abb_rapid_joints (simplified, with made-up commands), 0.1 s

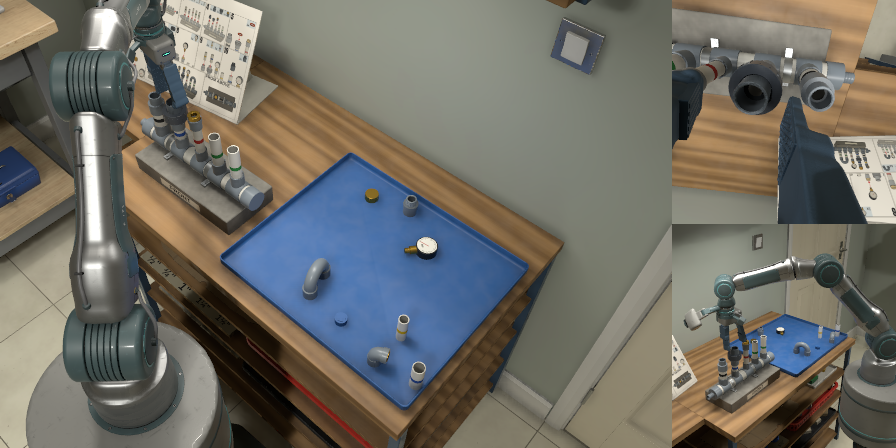R joints -43 36 68 0 76 53, 506 437 250, 0 -1 -100, 18 98 -1, 66. Torso joints 96. Base. Camera -138 -607 1209, 48 40 -78, 65 -76 1
MoveAbsJ [-42.7,36.1,68.5,-0.5,75.6,53.1], v10, fine, tool0;
g_MoveTo 66.0;
Set_torso [96.0];
Set_base [0.0,0.0,0.0];

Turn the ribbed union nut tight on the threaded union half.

MoveAbsJ [-43.4,34.1,72.0,-0.1,74.1,24.0], v150, fine, tool0;
